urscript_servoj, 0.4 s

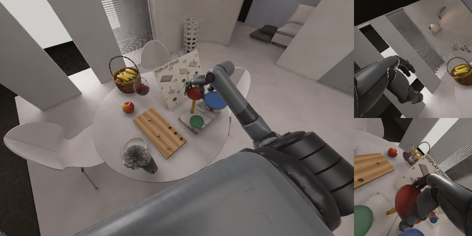R joints 4 40 3 113 52 -75 -15, 549 -344 951, 6 -2 -100, 87 50 4, 96, tips 17 -13 122, 29 102 124, 6 103 125, -17 95 121. L joints 19 42 17 122 46 -67 5, 614 361 1238, 61 -9 -79, -77 19 -61, 60, tips 17 -9 124, 27 -85 125, 6 -85 125, -16 -85 121. Torso joints 706. Base. Head -24 55. Camera 116 -30 1449, 52 -23 -82, -41 -91 0
servoj([0.0730, 0.7010, 0.0578, 1.9786, 0.9034, -1.3063, -0.2669]) # right
rq_move(0) # right
set_thumb([0.017, -0.013, 0.122]) # right
set_index([0.029, 0.102, 0.124]) # right
set_middle([0.006, 0.103, 0.125]) # right
set_ring([-0.017, 0.095, 0.121]) # right
servoj([0.3327, 0.7413, 0.3004, 2.1225, 0.8106, -1.1748, 0.0835]) # left
rq_move(96) # left
set_thumb([0.017, -0.009, 0.124]) # left
set_index([0.027, -0.085, 0.125]) # left
set_middle([0.006, -0.085, 0.125]) # left
set_ring([-0.016, -0.085, 0.121]) # left
set_torso([0.706])
set_base([0.000, 0.000, 0.0000])
set_head([-0.4236, 0.9675])

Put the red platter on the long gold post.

servoj([0.0666, 0.6947, 0.0489, 1.9674, 0.8957, -1.2890, -0.2761]) # right
rq_move(33) # right
set_thumb([0.017, 0.000, 0.126]) # right
set_index([0.030, 0.096, 0.126]) # right
set_middle([0.006, 0.095, 0.125]) # right
set_ring([-0.017, 0.094, 0.121]) # right
rq_move(95) # left
set_ring([-0.017, -0.086, 0.121]) # left
set_base([0.000, 0.000, -0.0001])
